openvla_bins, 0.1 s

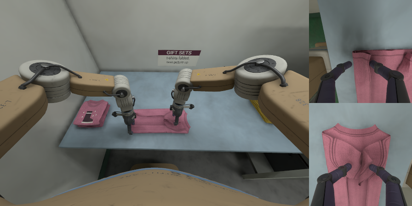R 125 99 649, 1 62 78, 0 78 -62, 43, tips 0 -30 146, 0 29 146. L -134 150 626, 0 71 71, 1 -71 71, 43, tips 0 31 146, 0 -29 147. Base. Head 0 52. Camera 621, 0 -61 -79

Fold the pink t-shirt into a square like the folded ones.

128 128 128 132 128 128 87 128 128 128 128 128 128 128 128 127 137 128 128 86 128 128 128 128 129 129 128 128 128 128 128
